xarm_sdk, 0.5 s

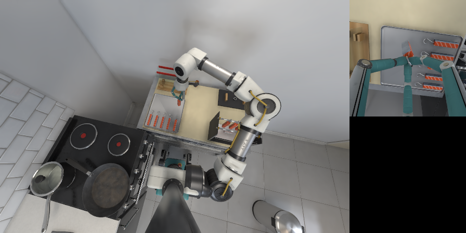R 527 34 218, 3 4 -100, -89 46 0, 0, tips 0 -5 199, 3 3 199, -4 3 199. Camera 124 4 911, 35 5 -93, 14 -99 0
arm.set_servo_cartesian([526.6, 34.0, 217.9, -179.8, 3.0, -117.1])
arm.set_gripper_position(0)
arm.move_thumb(0.0, -5.4, 199.2)
arm.move_index(2.9, 3.1, 199.4)
arm.move_middle(-4.4, 2.7, 199.1)

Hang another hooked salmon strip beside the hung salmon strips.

arm.set_servo_cartesian([508.4, -112.2, 234.5, -178.9, 3.9, -94.6])
arm.move_thumb(0.0, -1.5, 198.2)
arm.move_index(-1.9, -1.0, 197.4)
arm.move_middle(0.3, -0.3, 197.2)
